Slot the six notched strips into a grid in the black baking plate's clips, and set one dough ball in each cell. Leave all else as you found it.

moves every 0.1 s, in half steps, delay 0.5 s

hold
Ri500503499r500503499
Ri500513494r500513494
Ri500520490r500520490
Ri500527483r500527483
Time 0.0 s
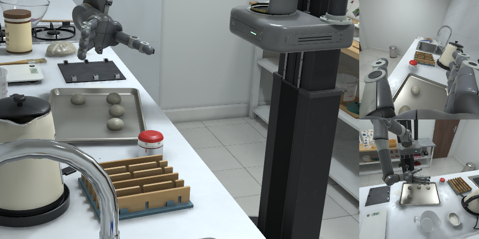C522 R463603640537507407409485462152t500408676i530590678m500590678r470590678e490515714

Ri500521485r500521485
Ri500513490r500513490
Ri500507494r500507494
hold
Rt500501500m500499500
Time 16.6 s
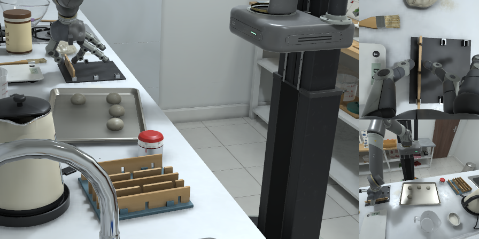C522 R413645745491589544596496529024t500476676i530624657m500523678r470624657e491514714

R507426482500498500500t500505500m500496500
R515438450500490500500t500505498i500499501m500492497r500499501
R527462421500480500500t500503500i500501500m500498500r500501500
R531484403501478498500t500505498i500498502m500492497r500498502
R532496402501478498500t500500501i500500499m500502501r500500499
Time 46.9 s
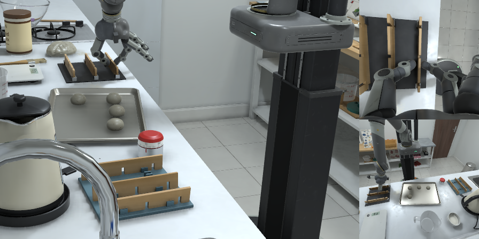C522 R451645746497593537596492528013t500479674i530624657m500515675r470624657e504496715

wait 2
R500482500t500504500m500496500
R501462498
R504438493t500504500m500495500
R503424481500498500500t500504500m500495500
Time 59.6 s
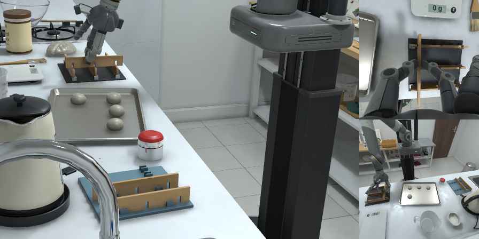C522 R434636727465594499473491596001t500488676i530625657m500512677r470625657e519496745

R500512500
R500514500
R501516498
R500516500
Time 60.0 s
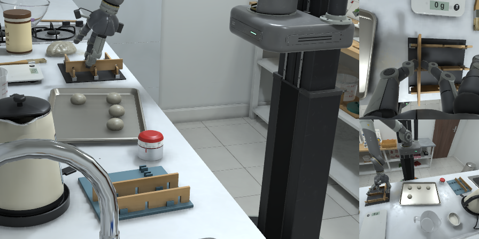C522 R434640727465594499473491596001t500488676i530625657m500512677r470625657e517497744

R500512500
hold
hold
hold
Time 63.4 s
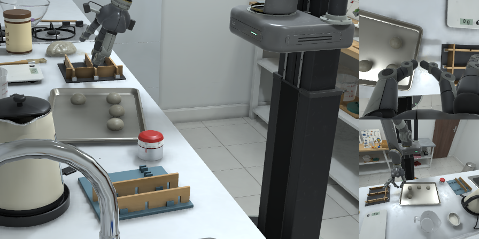C522 R445627690461592497472491596005t500485676i530622659m500513677r470622659e521481717

R532502396497498503500
R532500396497498503500i500503497r500503497
R532500396497498503500e489512454
R532500396i500504496r500503497e487516453
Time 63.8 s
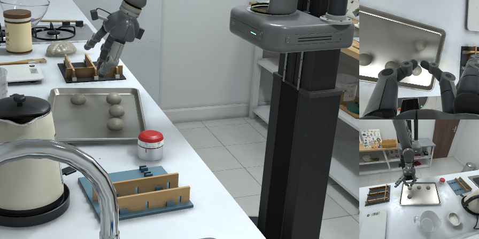C522 R452627667458591496472491595006t500484676i530622659m500513678r470622659e520480704

R533500398497498503500r500505496e488518449
R532498396498498506500i500503497e491518445
R532500396r500503497e491520443
R530500398497500503500e492522441
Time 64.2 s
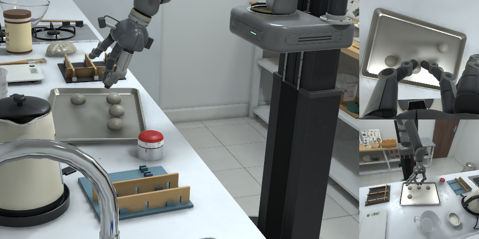C522 R458627644456590494471492595006t500484676i530622660m500513678r470622660e518482694

R532500399497498503500e495524441
R533500398499498504500i500503497e497526438
R532500396499498504500e498528436
R532500396496498505500e502530439
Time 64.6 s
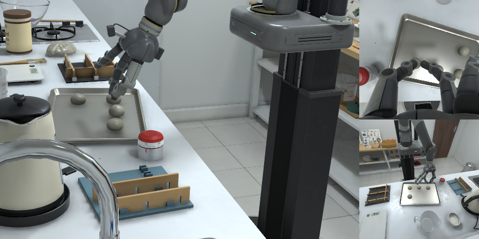C522 R465627621454588493470492595006t500484676i530621660m500513678r470625657e516485683

R533500398i500503497e504532439
R533500398497498503500e507534435
R532498396498498506500i500503497e510536435
R530500398i500506494
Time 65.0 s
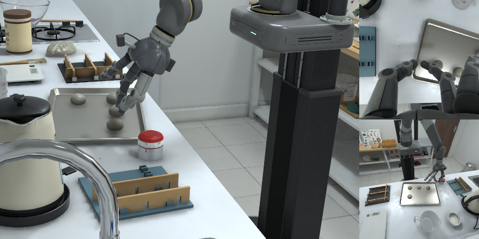C522 R472628598452587492470492595006t500484676i530620661m500513678r470625656e514491669

R530500398497498503500
R532500396496498505500
R533502398496498505500
R532506402496498505500
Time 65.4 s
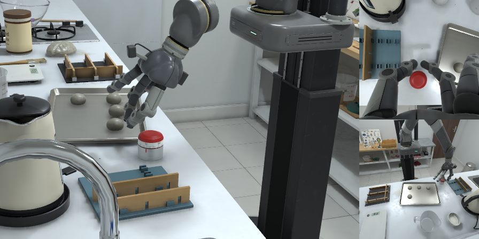C522 R479628575449586490469493595006t500484676i530618663m500513678r470625656e515498655

R525522420
R519540440497498503500
R510546466e504548470
R503538487
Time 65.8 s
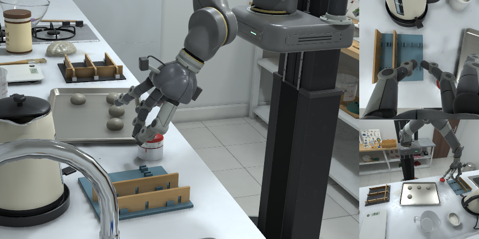C522 R486628552447584489468493595006t500484676i530619662m500513678r470625656e518508640

R498520499
hold
hold
hold
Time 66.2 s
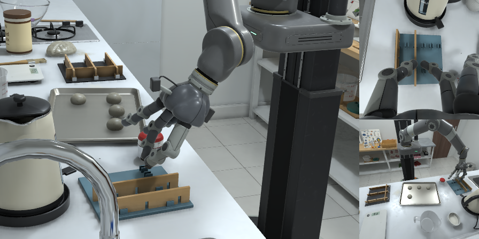C522 R491634536446583488468493594006t500484676i530619662m500513678r470625656e523520628

R499500502
hold
hold
R500510500
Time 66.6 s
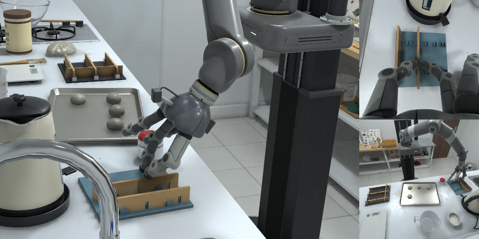C522 R491638535445583487467493594006t500484676i530619662m500513678r470625656e523524625

R502522501
R502524501
R500518500
R500514500
R502512501
R502508501
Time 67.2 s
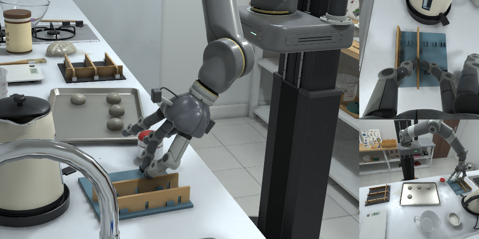C522 R491639535445583487467494594006t500484676i530619662m500513678r470625656e523525625

hold
hold
hold
Rt500503500m500489495
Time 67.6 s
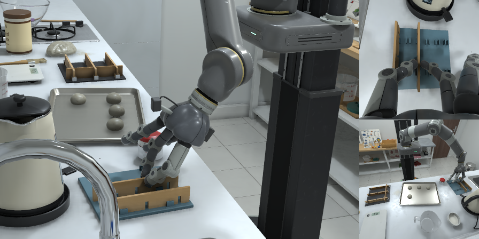C522 R491643535445583487467494594006t500484676i530619662m500513678r470625656e523527624

hold
Rt500504500m500489495
Rt500507499m500489495
Rt500510497
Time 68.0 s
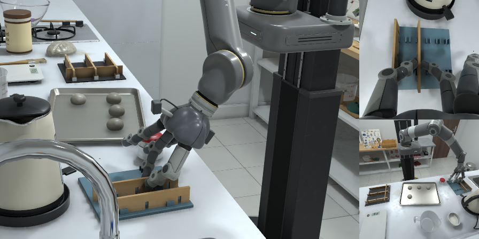C522 R491644536445583487467494594006t500484676i530619662m500513678r470625656e523528624

Rt500512496
Rt500513494
Rt500514493
hold
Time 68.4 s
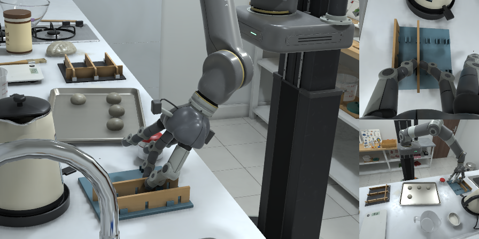C522 R491644536445583487467494594002t500484677i530619662m500509676r470625656e523528624

hold
hold
R500488500
R500476500
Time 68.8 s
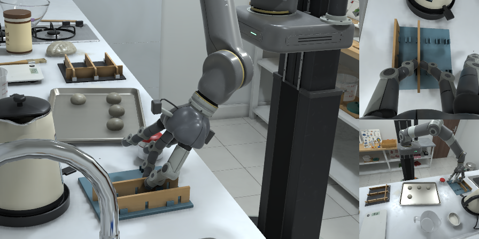C522 R491644535445583487467494594001t500486677i530619662m500510676r470625656e523528624

R500462500
R499450504
R494432516
R490424534
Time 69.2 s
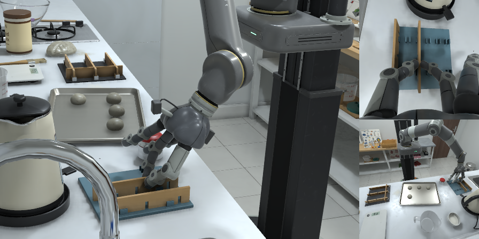C522 R491644536445583487467494594001t500488676i530619662m500511676r470625656e523528624

R484440562e486434554
R480464587e482436563
R474480600e485440565
R474488603501502498500e489446564
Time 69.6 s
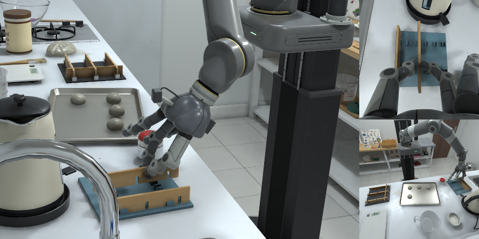C522 R491637536445583486467494594001t500488676i530619662m500512676r470625656e523523626

R475490602e493450562
R474490600503502500500e497452560
R474492603e500456560
R474492603e503458562
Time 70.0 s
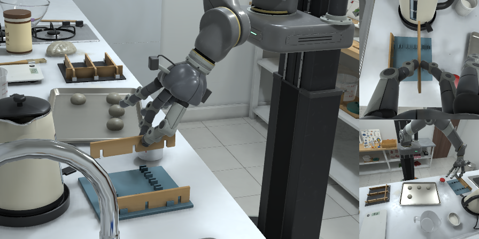C522 R488624548445582486467494594001t500488676i530619662m500512676r470625656e521508638

R475490602500502500500e508460562
R476490600e511462559
R475492602501502498500e514464558
R474494600e515468557
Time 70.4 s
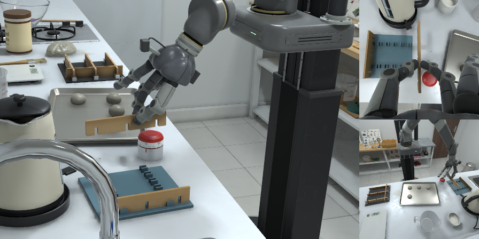C522 R483621571445583487468494594000t500488676i530619662m500512676r470625656e520496652

R474494600e516470555
R475494602502502501500e519472555
R475496602
R475496602501502498500
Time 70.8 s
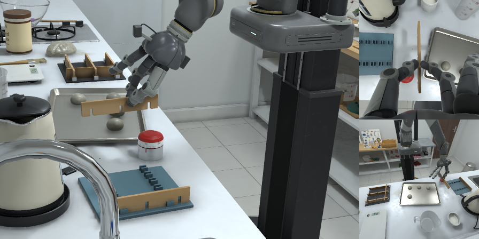C522 R477619593445582487468494595001t500488676i530619662m500512676r470625656e521487666

R475496602501502498500
R475498602
R475500602500502500500
R474502600e508490553
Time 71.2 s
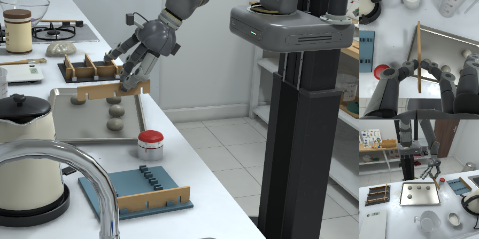C522 R472618616445583488469494595001t500488676i530619662m500512676r470625656e525480679

R475502602e505494556
R475502602500502500500
R475504602
R475506602
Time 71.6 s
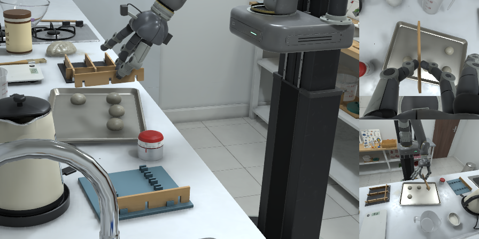C522 R467617638445583488470493595001t500488676i530619662m500512676r470625656e531475689

R474506600502502501500
R474506600
R476506600500502500500
R476508600
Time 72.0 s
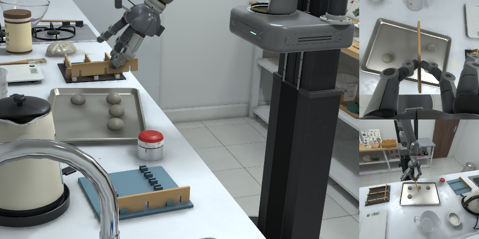C522 R461617661445583489471494595001t500488676i530619662m500512676r470625656e533473701

R475508602500502500500
R474508600
R474510600
R475510602500502500500
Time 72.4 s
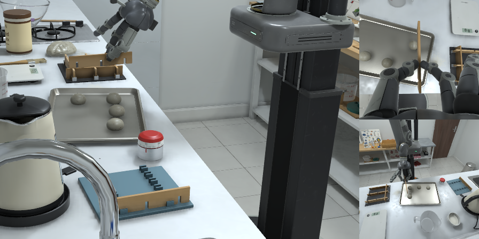C522 R456619683445583490472493596001t500488676i530619662m500512676r470625656e533474715

R475510602
R476508600
R476510600
R476514597502502501500
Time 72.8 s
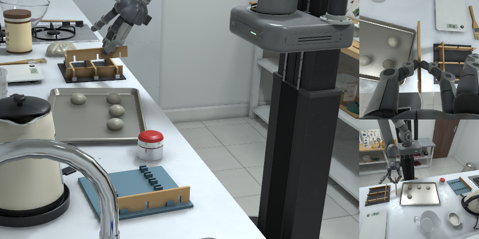C522 R450621705445583490472494596001t500488676i530619662m500512676r470625656e535478730

R479526584
R483538564
R489540538500502500500
R497532516
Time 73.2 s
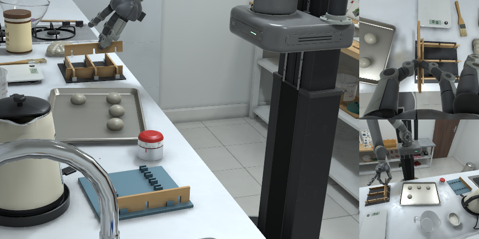C522 R445623728445583490473494596001t500488676i530619662m500512676r470625656e538484745

R500518503
hold
hold
hold
